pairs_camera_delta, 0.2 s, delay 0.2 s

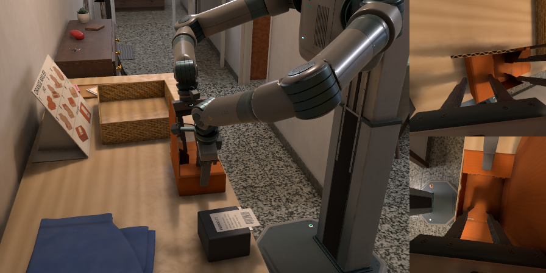R -32 36 1521, 11 95 28, -98 15 -11, 58. L -8 111 1365, -7 66 75, -16 -75 65, 65. Base. Camera 788, 0 -89 -45

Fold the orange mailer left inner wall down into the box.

R: position x=+0 y=+13 z=+14 rotation rx=+1.7 ry=+0.1 rz=-0.3 grip=+2 | L: position x=-1 y=+25 z=+16 rotation rx=-8.0 ry=+0.7 rz=-1.3 grip=-11 | base forward=+0 left=+0 turn_left=+0.0
